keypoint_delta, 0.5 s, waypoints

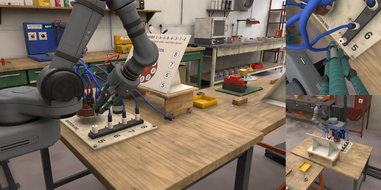R -166 301 847, -59 72 36, 77 38 51, 20. Base. Camera 446, 0 29 96, 100 1 0

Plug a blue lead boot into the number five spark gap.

R485533507515505515485489497
